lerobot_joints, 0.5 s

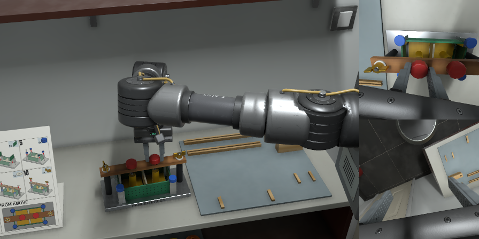R joints 154 6 -124 119 -35 44 -154, 381 -62 450, 0 0 -100, 0 100 0, 110. L joints 87 82 -104 91 -73 -1 102, 376 626 133, 0 0 -100, -6 100 0, 32. Torso joints 852. Base. Camera -712 527 1066, 81 2 -59, 1 -100 -1
{"right_j1.pos": 153.8, "right_j2.pos": 5.8, "right_j3.pos": -124.3, "right_j4.pos": 119.3, "right_j5.pos": -35.2, "right_j6.pos": 43.9, "right_j7.pos": -154.2, "right_grip.pos": 100, "left_j1.pos": 87.3, "left_j2.pos": 82.0, "left_j3.pos": -104.0, "left_j4.pos": 90.8, "left_j5.pos": -73.5, "left_j6.pos": -0.6, "left_j7.pos": 102.5, "left_grip.pos": 29, "t1.pos": 852.2, "forward.pos": 0.0, "left.pos": 0.0, "turn_left.pos": 0.0}

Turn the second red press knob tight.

{"right_j1.pos": 153.8, "right_j2.pos": 5.8, "right_j3.pos": -124.3, "right_j4.pos": 119.2, "right_j5.pos": -35.2, "right_j6.pos": 44.1, "right_j7.pos": -154.2, "right_grip.pos": 100, "left_j1.pos": 92.5, "left_j2.pos": 81.7, "left_j3.pos": -110.2, "left_j4.pos": 90.9, "left_j5.pos": -72.3, "left_j6.pos": 0.1, "left_j7.pos": 84.9, "left_grip.pos": 1, "t1.pos": 851.4, "forward.pos": -0.1, "left.pos": 0.0, "turn_left.pos": 0.0}
